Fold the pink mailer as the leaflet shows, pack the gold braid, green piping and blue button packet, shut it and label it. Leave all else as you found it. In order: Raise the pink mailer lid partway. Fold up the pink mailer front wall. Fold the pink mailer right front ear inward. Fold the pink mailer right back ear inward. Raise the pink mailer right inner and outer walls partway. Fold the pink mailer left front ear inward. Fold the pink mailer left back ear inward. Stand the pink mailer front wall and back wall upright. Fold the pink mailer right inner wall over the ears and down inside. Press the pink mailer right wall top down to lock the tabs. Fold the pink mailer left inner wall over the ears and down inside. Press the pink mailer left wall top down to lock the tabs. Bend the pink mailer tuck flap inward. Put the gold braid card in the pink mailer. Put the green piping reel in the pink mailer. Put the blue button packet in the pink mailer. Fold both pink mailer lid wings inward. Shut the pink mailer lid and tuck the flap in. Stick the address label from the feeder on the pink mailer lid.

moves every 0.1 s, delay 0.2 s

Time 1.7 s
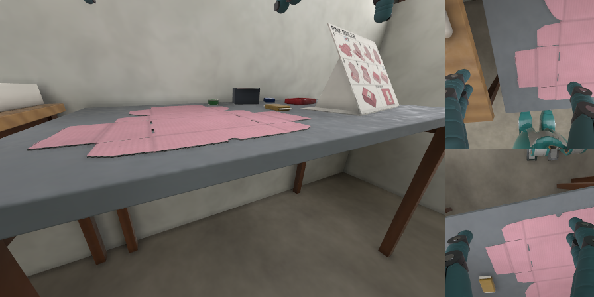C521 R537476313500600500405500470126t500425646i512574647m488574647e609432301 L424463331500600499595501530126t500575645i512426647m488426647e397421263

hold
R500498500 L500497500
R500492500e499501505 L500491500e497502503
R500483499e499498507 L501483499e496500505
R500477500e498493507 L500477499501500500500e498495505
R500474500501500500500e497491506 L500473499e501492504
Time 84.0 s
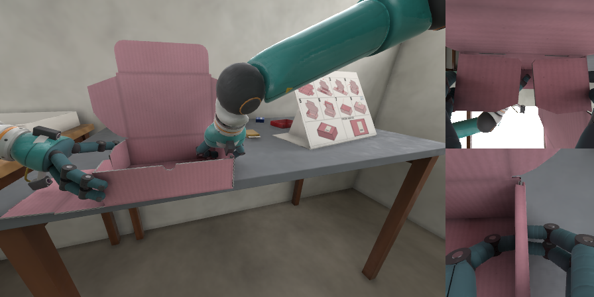C521 R496545352482575564596499528005t500491626i512513629m488513630e574470319 L445540325587541528471495596126t500596630i512414638m488413637e382504236

Lt500503497i500486492m500486492
Ri500485492 Lt500505497i500487492m500483490
Lt500505496i500492495m500489493
Rt500509494i500488494m500489494 Lm500497497
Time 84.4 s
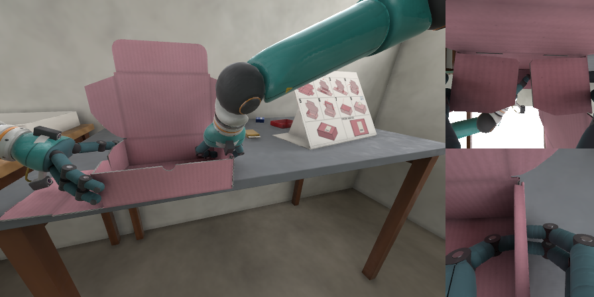C521 R496545351481574564596500528004t500491627i512512630m488512631e574470319 L445540325587540528472495596126t500597629i512403632m488403633e382505236

Rt500508495i500490495m500490495 Lm500502501
hold
Rm500491495
hold
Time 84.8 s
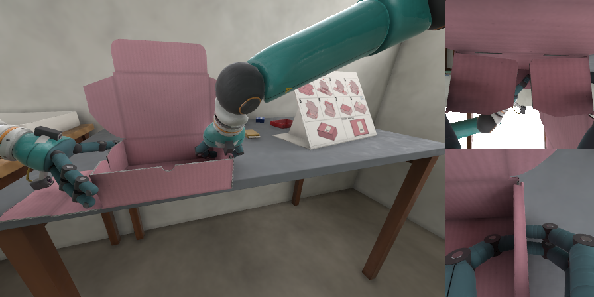C521 R496545351481574564596500529004t500491627i512512630m488512631e574470319 L445540325587541527472495596126t500601626i512398629m488398629e382505237

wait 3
L498499500
L490497498
L483492494
L481483490
L484473486
L491465483
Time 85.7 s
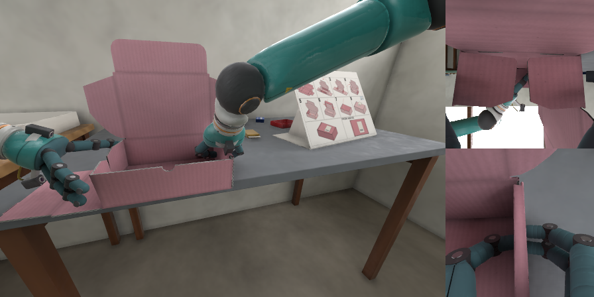C521 R496545351481574564596500529004t500491627i512512630m488512631e574470319 L440537324587541527472495596126t500601626i512398629m488398629e379502233

L498467483
L500480490
Ri500489494m500490494
L500500500
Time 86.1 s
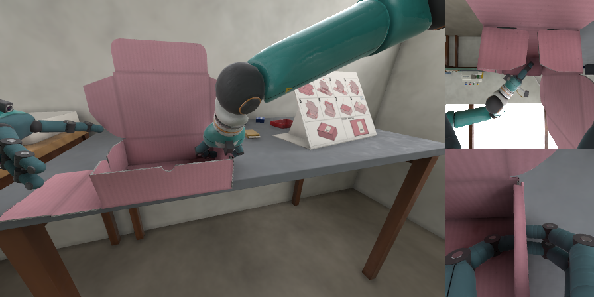C521 R496545351481574564596500529004t500491627i512512630m488512631e574470319 L437525318587541528472495596126t500601626i512398629m488398629e375495228

hold
Rt500508496i500490495 Lt500501500
Lt500496504i500505504m500505504
Lt500487512i500515511m500514511
Lt500478517i500523515m500523515
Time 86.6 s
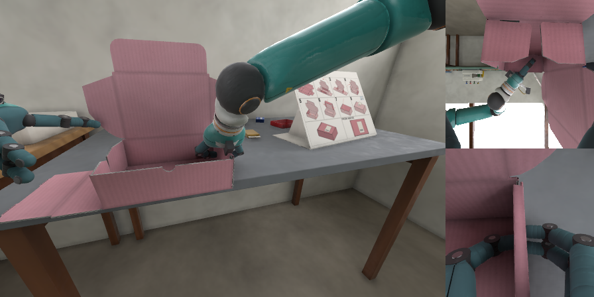C521 R496545351481574564596500529004t500490628i512512630m488512631e574470319 L437524317587541527472495596126t500602626i512398629m488398629e374495227

Lt500478515i500524514m500524514
Lt500484510
hold
hold
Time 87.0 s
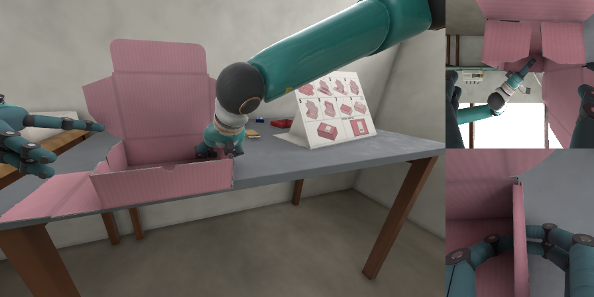C521 R496545351481574564596500529004t500490628i512512630m488512631e574470319 L437524317587541527472496596126t500580643i512421644m488421644e374495227

hold
L510500504504502503500t500494500i500507501m500507501
L520500508507505505500t500488499i500512500m500513500
L525499510508506506500i500512500m500512500
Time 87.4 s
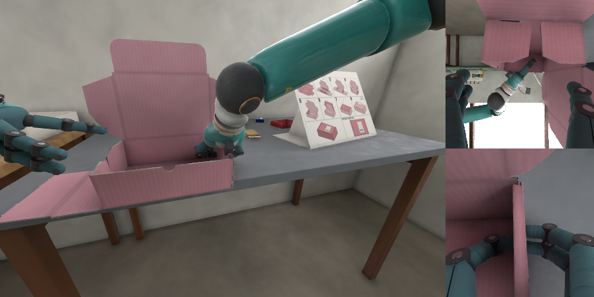C521 R496545351481574564596500529004t500490628i512512630m488512631e574470319 L437524317587541527472495596126t500575646i512426646m488426646e374495228

L524500510508506506500t500491499i500510499m500511499
L523500509508506506500t500493500i500511500m500511500
L524500509508505506500t500494500i500511500m500512500
L524499510508505506500t500494500i500512500m500512500
